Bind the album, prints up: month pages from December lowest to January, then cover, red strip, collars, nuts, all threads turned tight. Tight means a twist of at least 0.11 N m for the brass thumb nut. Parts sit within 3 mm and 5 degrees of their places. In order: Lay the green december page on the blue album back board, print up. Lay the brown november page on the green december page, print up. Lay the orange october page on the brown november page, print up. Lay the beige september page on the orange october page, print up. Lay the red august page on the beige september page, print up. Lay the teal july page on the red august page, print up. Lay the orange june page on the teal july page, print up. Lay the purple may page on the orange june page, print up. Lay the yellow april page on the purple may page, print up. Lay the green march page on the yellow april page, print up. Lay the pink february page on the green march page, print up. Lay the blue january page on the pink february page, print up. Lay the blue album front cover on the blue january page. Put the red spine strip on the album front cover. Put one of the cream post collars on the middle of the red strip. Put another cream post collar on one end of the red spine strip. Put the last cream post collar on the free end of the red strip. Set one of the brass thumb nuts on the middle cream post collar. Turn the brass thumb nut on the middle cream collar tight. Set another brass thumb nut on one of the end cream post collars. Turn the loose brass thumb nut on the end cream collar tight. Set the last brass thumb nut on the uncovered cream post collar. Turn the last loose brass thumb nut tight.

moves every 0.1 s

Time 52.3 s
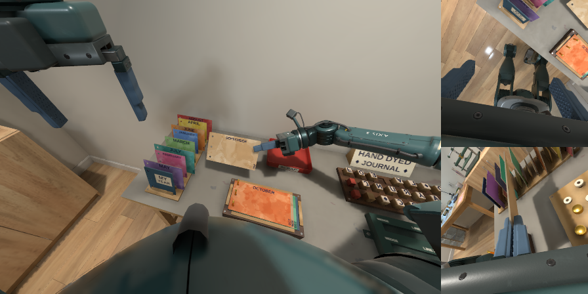C546 R534594337407537504526556578001e626547280 L458534299501600500599499513110e392492263 E492547

R515498478482500504500
R514498478482501504500
R514498477482501505500
R514499478482501505500
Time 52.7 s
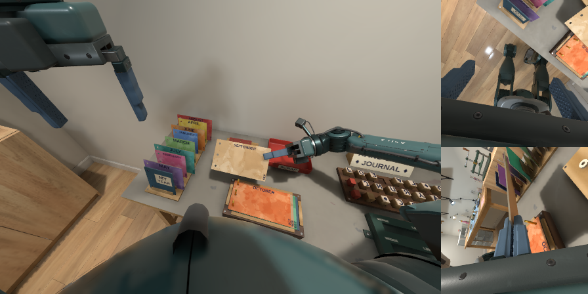C546 R540593327405530496522577560001e629545273 L458534299501600500599499513110e392492263 E492547

R515500478482501504500
R515503478481500504500
R515507478481500504500
R515511478482501504500
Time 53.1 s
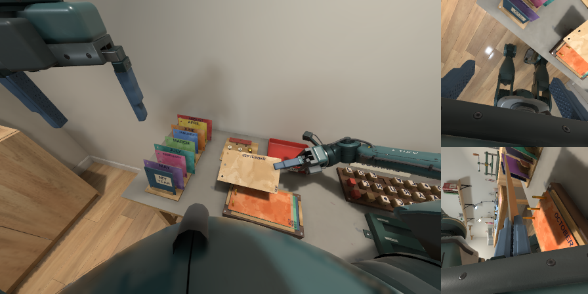C546 R547595317403522490517592535001e632545268 L458534299501600500599499513110e392492263 E492547

R515512478482501504500
R515512478482500504500
R514513479482500504500
R513513481484501504500
